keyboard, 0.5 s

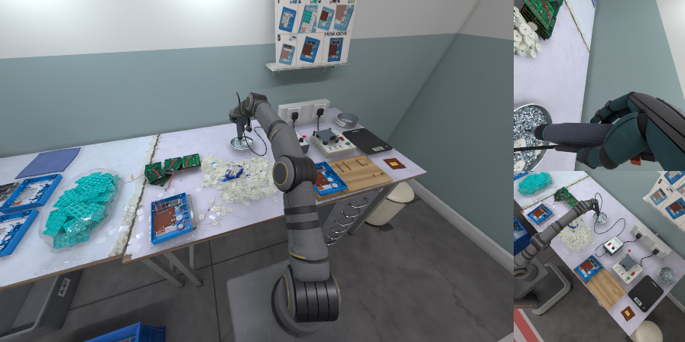R -81 404 728, 12 82 57, -92 -13 38, 32, tips 13 14 105, 20 59 106, 6 59 106. Base. Head -17 45. Camera 573, 0 71 71, 100 0 0

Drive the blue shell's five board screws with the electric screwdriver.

> r1 s1 x15
